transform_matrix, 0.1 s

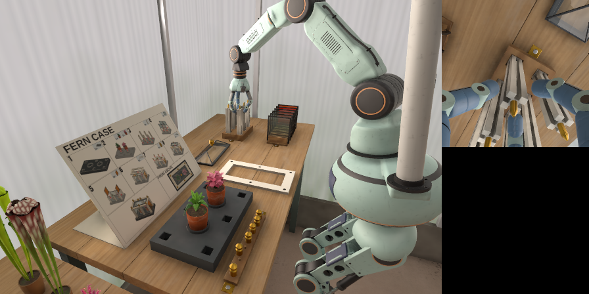R 494 -245 157, 0 0 -100, 100 -1 0, 40, tips 0 -28 146, 24 14 147, -24 14 147. Base. Camera 99 879 504, 37 -83 -42, -92 -40 -2
matrix: 0.010 1.000 0.004 0.494 1.000 -0.010 -0.002 -0.245 -0.002 0.004 -1.000 0.157; gripper: 0.040; thumb: 0.000 -0.028 0.146; index: 0.024 0.014 0.147; middle: -0.024 0.014 0.147
base: 0.000 0.000 0.000

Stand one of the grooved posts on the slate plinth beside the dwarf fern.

matrix: 0.010 1.000 0.005 0.494 1.000 -0.010 -0.003 -0.244 -0.003 0.005 -1.000 0.153
